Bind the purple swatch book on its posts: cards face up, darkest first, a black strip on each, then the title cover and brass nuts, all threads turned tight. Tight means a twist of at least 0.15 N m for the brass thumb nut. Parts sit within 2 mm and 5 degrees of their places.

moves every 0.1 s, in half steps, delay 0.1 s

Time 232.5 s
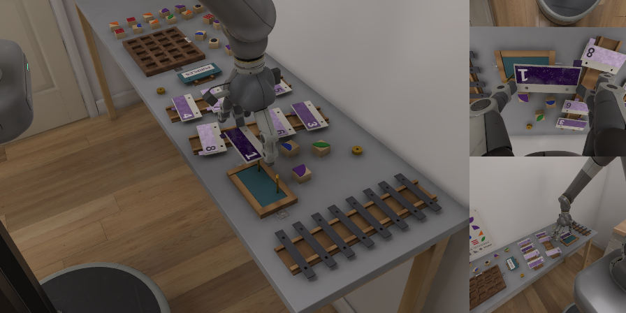C541 R502656436500600502455498589114t500429676i530602674m500566678r470596676e444515400

R504518449497494501500e502514469
R502520471e505512487
R501512489
hold
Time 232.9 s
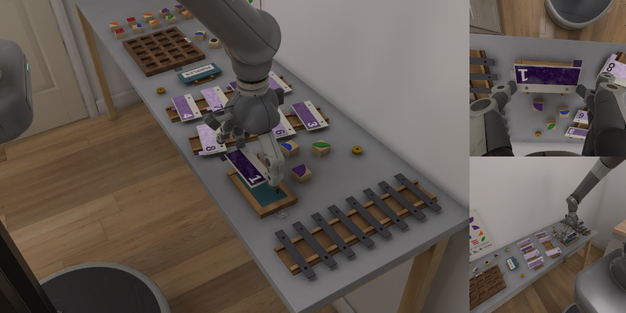C541 R503660426499600501452498588114t500429676i530602674m500566678r470595676e444517395

hold
R500500500
hold
hold
hold
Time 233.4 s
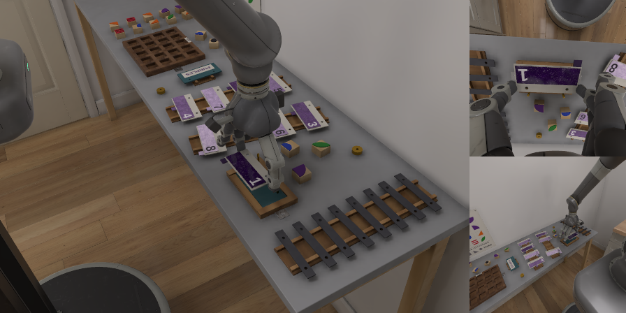C541 R503660426499600501452499588114t500429676i530602674m500566678r470595676e444517395

hold
R514500508
R528502516503500499500
R528502516
R518502508
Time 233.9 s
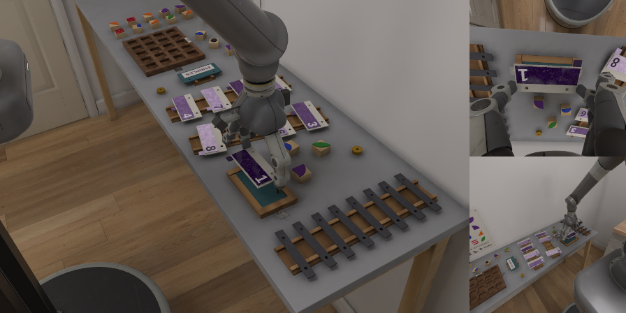C541 R507660428499600502452498588114t500429676i530602674m500566678r470595676e446520396

R509502505
R503504502
R500510500
R500514500
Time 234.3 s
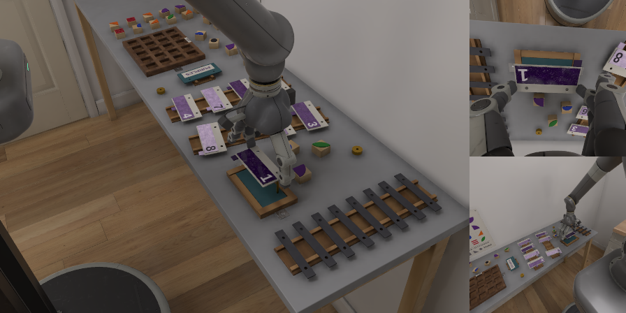C541 R508662429499600502452498588114t500429676i530602674m500566678r470595676e447521397

R500514500
R500512500
hold
R499502502
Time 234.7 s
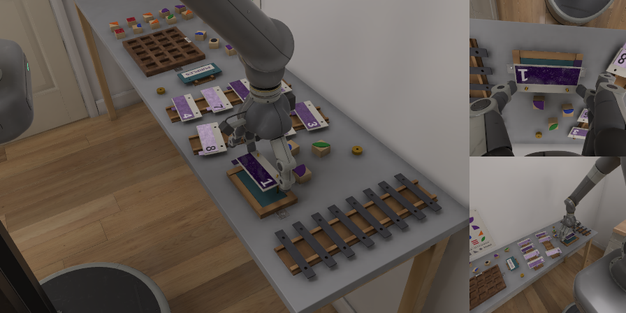C541 R509664429499600502452498588114t500429676i530602674m500566678r470595676e449523397

hold
R498500499
hold
hold
